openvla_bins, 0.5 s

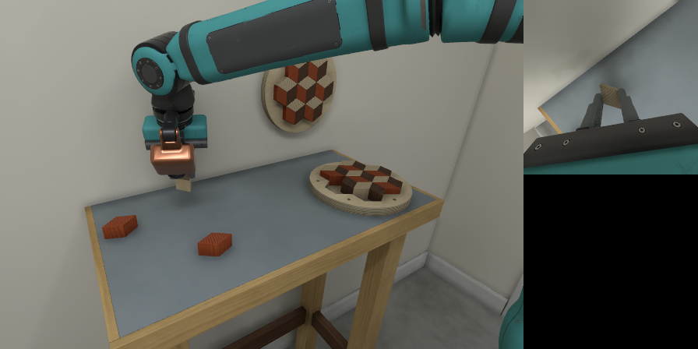R -165 -6 632, -6 76 65, 99 -5 15, 29. Camera 342, 2 -90 -44

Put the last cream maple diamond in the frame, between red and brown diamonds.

207 121 136 125 220 173 53
